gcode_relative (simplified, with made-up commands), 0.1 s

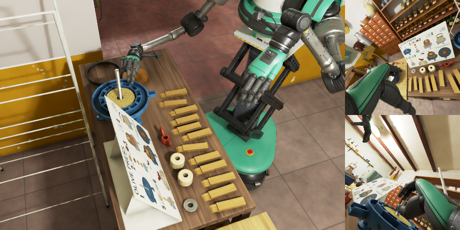R 634 -228 137, 70 59 -40, 31 26 91, 16, tips 15 31 124, 24 63 125, 6 63 126, -10 43 56, -22 42 51. L 555 266 374, 0 0 -100, -100 0 0, 96, tips 15 12 123, 21 -106 124, 4 -106 125, -13 -107 122, -28 -104 102. Base. Camera 1222 583 1018, -48 -47 -74, -71 70 2

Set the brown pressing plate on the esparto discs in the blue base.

T1 G91 G1 X-8.2 Y-3.5 Z4.3 A-0.7 B1.3 C0.4 S41.3
T1 M100 (thumb) -0.1 -5.7 0.0
T1 M100 (index) 0.0 6.0 0.0
T1 M100 (middle) 0.0 5.6 -0.5
T1 M100 (ring) 0.0 -0.3 1.9
T1 M100 (little) 0.5 -0.3 1.4
